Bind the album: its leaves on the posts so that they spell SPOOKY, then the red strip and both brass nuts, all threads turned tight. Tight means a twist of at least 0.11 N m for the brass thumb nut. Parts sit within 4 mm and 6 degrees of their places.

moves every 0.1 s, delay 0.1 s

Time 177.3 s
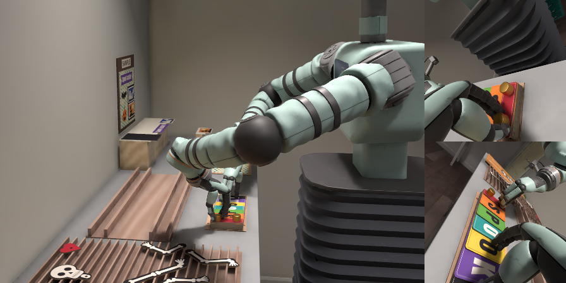C515 R518625564497600494452493412060t513503605i520576606m506575605e555561653 L507622523500600500425500434012t513474604i519450604m506449605e524553453

Ri501500499 L500499500500506500500t501480493i499506498m498512495
L500499500500511500500i498507498
Rm499499501 L500499500500517500500
L500499500500521500500
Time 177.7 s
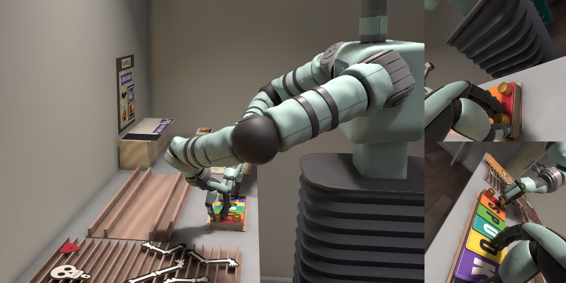C515 R518625564496600494452493412060t513503605i521575605m505575605e555562653 L507622523500600500418500443012t514474604i520450605m506449605e523553455

Ri499500501 L500499501500522501500
Rt500503500 L500499501500521501500i499508497
L500499500499517500500t499479492
Rm500500501 L500499500499512500500t499476491i499509497m499513494
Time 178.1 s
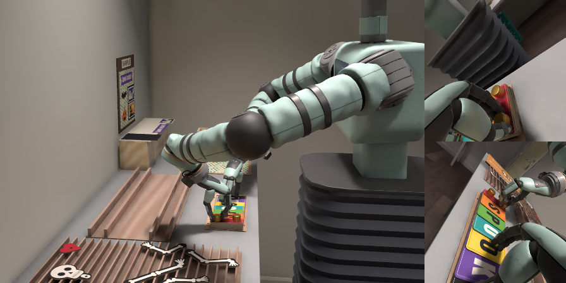C515 R518625564496600494452493412060t512503605i520576606m505576605e555562653 L507622523500600500403500475012t515474604i519450605m506450605e520553464

Lt499475489i499510496
Lt499478491i499508497m499512494
Lt498480493i499507498m499511495
Ri500500499m501499501
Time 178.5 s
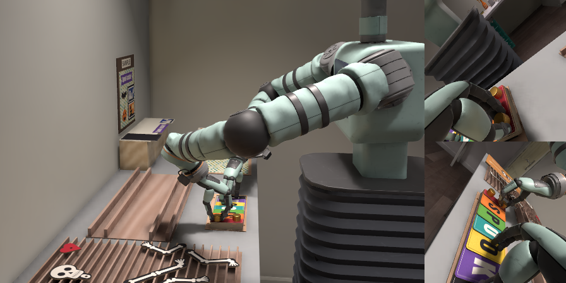C515 R518625564496600494452493412060t512503604i520576606m505576605e555561653 L507622523500600500402500480012t514474604i520450605m506449605e520553465

L500499500500501500500
Rt500502500 L500500500500505500500
L500500501500509500500e497496508
L500500501500510500500t500478491i498508497m498512494
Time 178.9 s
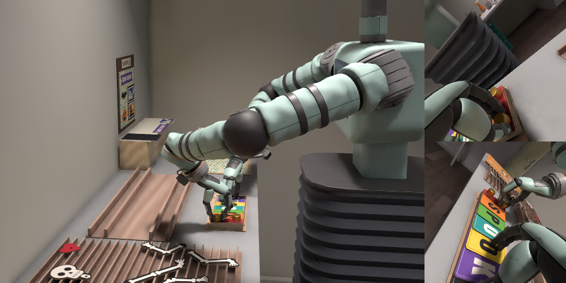C515 R518625564496600494452493412060t513503604i520576605m506575605e555562653 L507622523500600500401500487012t514475605i520450605m506449605e519552467

L500500500500509500500t500475489i498509496m498514493
Rm500500501 Lt500472488i498510496m499515493
Ri500500501 L501499501i498511496
Rm500500502
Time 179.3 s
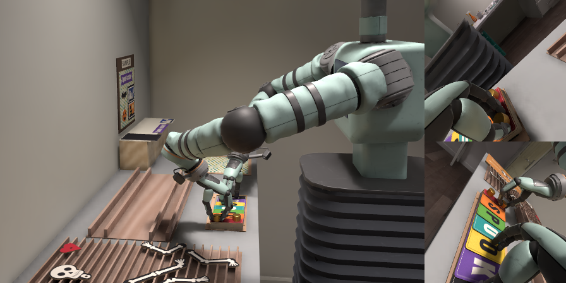C515 R518625564496600494452493412060t513503604i520576605m506575605e555562653 L507622523501600500400501495012t514474604i520450605m506449605e518552468

Lt499475489i498509496m498514493
L500499500500502501500t500472488i498510496
L500499501500505501500m498515493
L501499501500508500500
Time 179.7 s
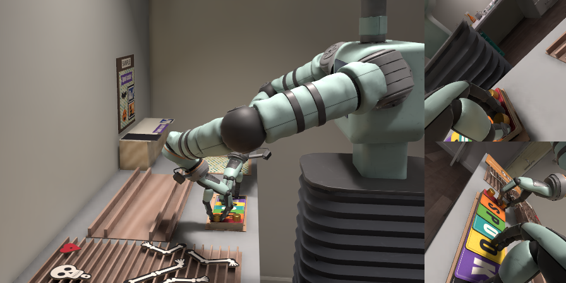C515 R518625564496600494452493412060t513503604i520576606m505575605e555562653 L507622523500600500400500497011t513474604i520450604m505449605e518552468

L501499501500510500500
Rm500501501 L500499501500509500500
L500499501500505500500
Ri500500499
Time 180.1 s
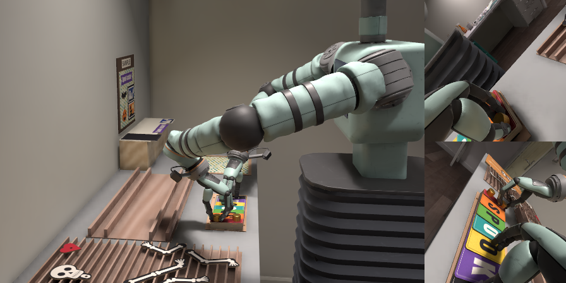C515 R518625564496600494452493412060t513503604i520576606m505576605e555562653 L507622523500600500400500510011t514474604i520450605m504450605e518552471

Rt500503501
hold
L501499501500501500500t499473488
L501499501500505500500
L501499501500509500500
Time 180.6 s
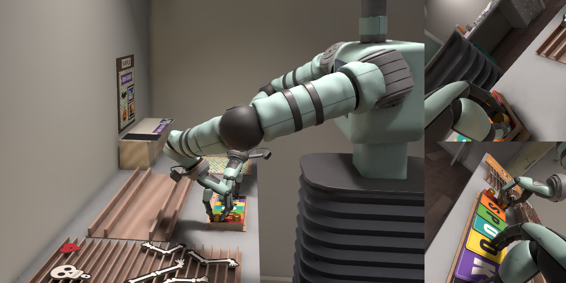C515 R518625564496600494452493412060t513503605i520576605m505575605e555561653 L507622523500600500401500511011t514474604i520450605m504450605e518552471

L501499502500510500500
L501499502500509501500t498472488
Ri500500501
L501500501500502500500
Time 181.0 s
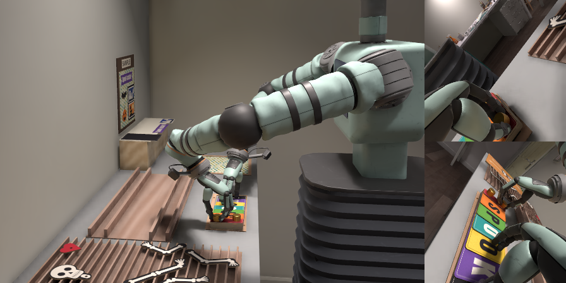C515 R518625564497600495452494412060t513503605i520576605m505575605e555561653 L507622523500600500403500525011t514474604i520450605m504450605e517551474

hold
hold
Rt500502500
Rm500502502 L501499501500502500500
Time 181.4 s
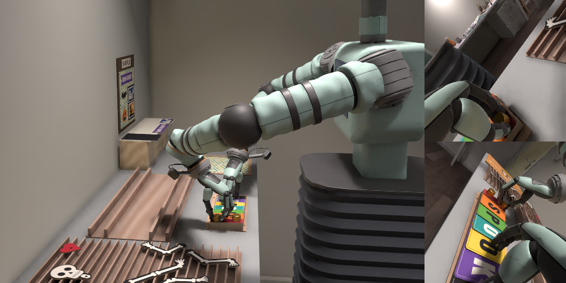C515 R518625564497600494452493412060t513503605i520576606m505575605e555561653 L507622523500600500403500526011t514474604i520450605m504450605e517551474

L501499501500506500500t497472487
Rm500502501 L501500501500509500500
L501500501500510500500
L501499502500508500500
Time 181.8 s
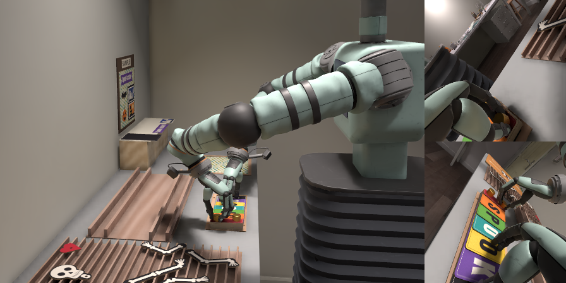C515 R518625564496600494452493412060t513503605i520576606m505576605e555562653 L507622523500600500407500537011t512474604i520450605m504450605e517551476

Ri500500499
Rt500502499 L501499501
hold
hold
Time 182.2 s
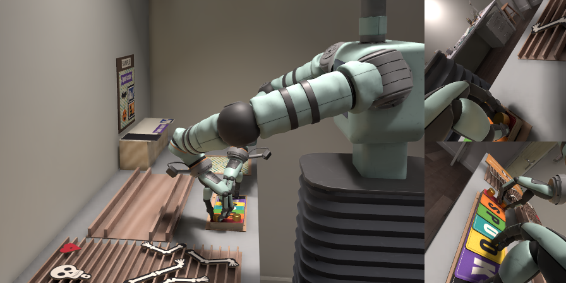C515 R518625564496600494452493412060t513503604i520576605m505576605e555562653 L507622523500600500408500540011t511473604i520450605m503450605e517551476

Ri500500501 Lt499486495i499506498m501507497
Lt500501500i500501500m500501500
Rt500502501 Li500499500m500499500
Lt499501500i500498500m499498500
Lt499501500i500498500m500497500
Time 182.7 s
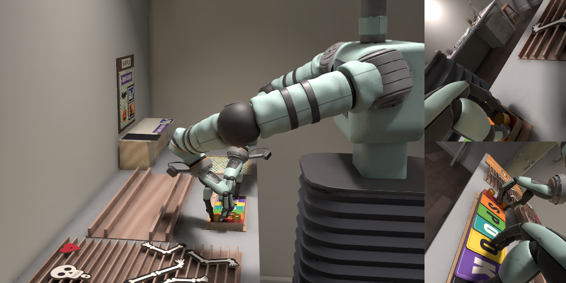C515 R518625564496600494452493412059t513504604i520576606m505576605e555562653 L507622523500600500408500540015t512476605i521448605m504449605e517551477

L500500500t499502500i500498500m500497500
Lt500507499i500492500m500490500
Rt500501500 Lt501505500i500490500m501490500
Rt499500500 Li499490500m501490500
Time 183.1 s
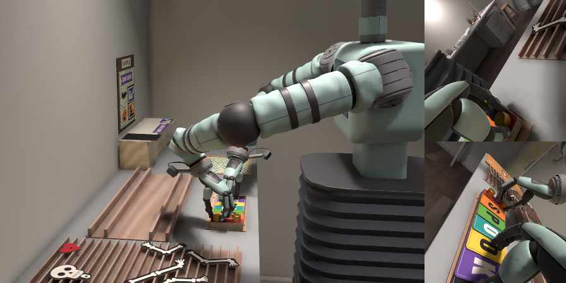C515 R518625564496600494452493412059t513504605i520576606m505576605e555561653 L507622524500600500408500540021t511479604i521445605m503445605e517551477

Rt499500500 Li499492500m502493500
Rm499500501 Lt501500500
Rt500499500 Lm502495501
Ri500499499 Li500498501
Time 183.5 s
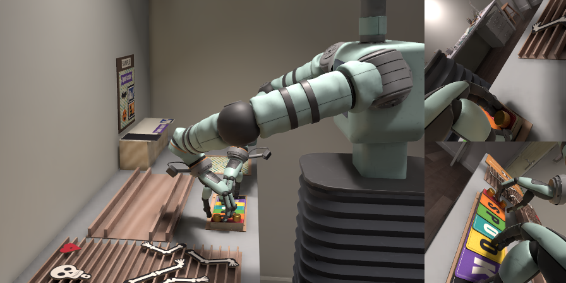C515 R518625564497600494452493412059t513504604i520576606m505576605e555562653 L507622524500600500408500540032t512482604i520436605m505439604e517551477

Li500499501
Li500500501
Ri500501500 L502500498500497501500
L502500498500490501500i500500501m500497501
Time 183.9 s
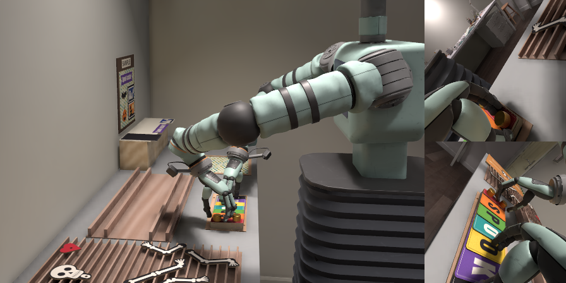C515 R518625564496600494452493412059t513504604i520575605m505576605e555562653 L507622524500600500408500540032t512482604i519436605m506439605e517551477

Rm500501502 L502500498500482500500i501500500
L502500499501473500500i501500500
L502500500501464500500i501500500m499497501
Rt500499501 L501500500500456500500
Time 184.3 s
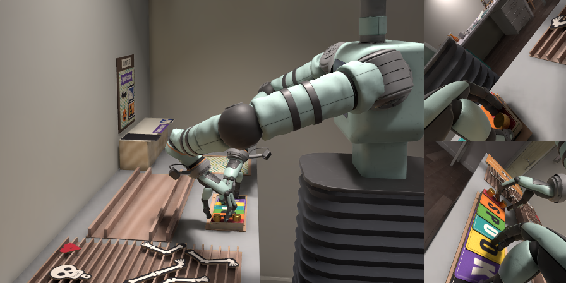C515 R518625564496600494452493412060t513503604i520576605m505575605e555562653 L507621523500600500401500514031t512482604i520437605m507439605e518551471

L501500499500455500500i500501500m499500500
Rt500499500m500501501 L500500499501460500500m499502500e511501468
L500500500501468500500
L500500500501477500500m500502500
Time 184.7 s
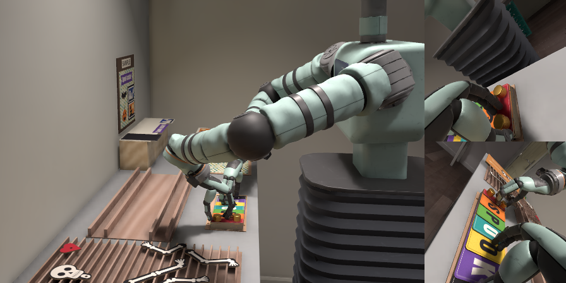C515 R518625564496600494452493412059t513503605i520576605m505575606e555561653 L508622523499600499412499453031t512482604i521439605m505437606e522553458

Rt500499500 L500500500501486500500i499499500
hold
hold
L500500500500500500500
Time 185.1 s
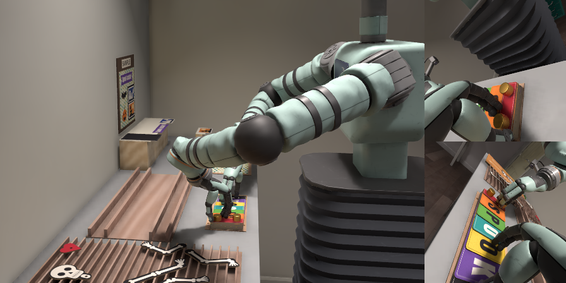C515 R518625564496600494452493412060t513503605i520576605m505575605e555562653 L508622523499600500425500433030t512482604i520439605m505439606e524553452

Rm501502501
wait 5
Rt500498499 Li501500500
hold
Rt500498500 Lm500502499
L501501500t500496500i500505500m500506499
Rm500502502 L501503501m500505500
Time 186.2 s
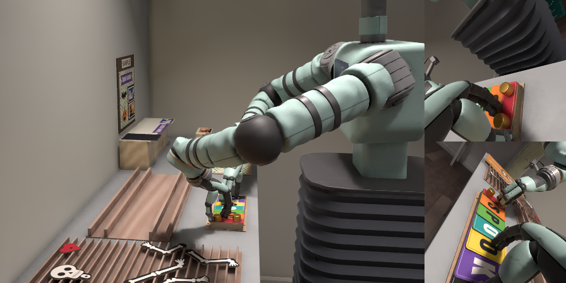C515 R518625564496600494452493412060t513503604i520576605m506576605e555562653 L507622523500600500425500433029t512482604i520439605m505441605e524553452

Lt500496500m500504500
Lt500496500i500505500m500504500
Lt500501500m500505500
L499503499500500500500i500505500m500505500
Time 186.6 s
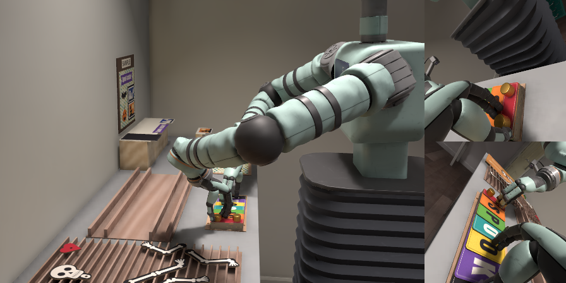C515 R518625564496600494452493412060t513503604i520576605m505576605e555562653 L508622524500600500425500433022t512479605i520441605m505446605e524553453

Li499506500m500505500
Li499505500m500505500
Rt500497500 Li500505500m500501500
Li500505500m500499500
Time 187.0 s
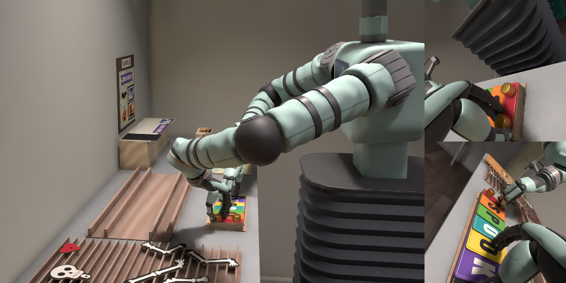C515 R518625564496600494452493412060t513504605i520576605m505576605e555562653 L508622524501600501426501433018t512480605i520448605m505451606e524553453

Rm500501501 Li500504500
Lt501496500i500501500m500502499
Lt502484496i499506498m500508497
L499503498499503500500t503473491i498511495m499513494
L499503498499508500500t503469487i497515493m499515492
